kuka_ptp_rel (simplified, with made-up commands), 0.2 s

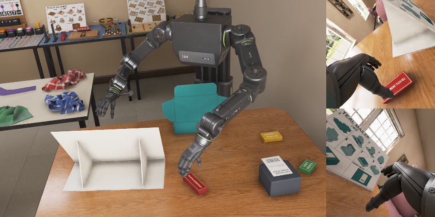R joints -7 52 -10 116 9 -27 43, 527 -304 901, 57 8 -82, 81 11 57, 81, tips 13 -10 103, 17 89 104, 3 90 105, -11 90 102, -23 86 87. L joints 69 32 -83 55 87 -39 -14, 674 195 841, 0 0 -100, -84 55 0, 73, tips 13 3 104, 17 -82 105, 4 -82 105, -11 -82 102, -24 -83 89. Torso joints 733. Base. Camera 1607 639 1666, -76 -44 -47, -47 88 -8

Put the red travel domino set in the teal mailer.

L: PTP_REL {A1 -3.59, A2 -2.65, A3 1.68, A4 -5.99, A5 1.76, A6 2.56, A7 -5.28}
L: GRIP(63.2)
L: SET_middle({middle_x 0.0, middle_y 1.1, middle_z 0.0})
L: SET_ring({ring_x 0.0, ring_y 1.0, ring_z 0.0})
